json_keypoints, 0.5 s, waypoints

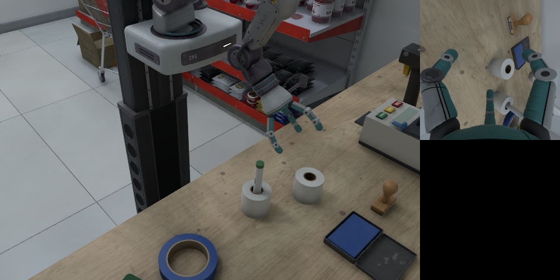R 416 77 100, 69 15 -71, 53 -77 36, 106, tips 0 -60 123, 51 30 123, -51 30 123. Camera 804 -549 627, -59 53 -61, 66 75 0
{"arm": {"points": [333.3, 59.5, 185.5, 382.4, 125.2, 77.7, 449.2, 28.7, 122.6], "thumb": [0.0, -59.7, 123.1], "index": [51.5, 29.7, 123.3], "middle": [-51.4, 29.7, 123.3]}}

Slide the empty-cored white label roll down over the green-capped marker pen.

{"arm": {"points": [389.6, 15.1, 178.9, 460.2, 71.9, 78.3, 504.8, -34.5, 128.0], "thumb": [0.0, -59.9, 123.0], "index": [51.8, 29.7, 123.2], "middle": [-51.8, 29.7, 123.2]}}
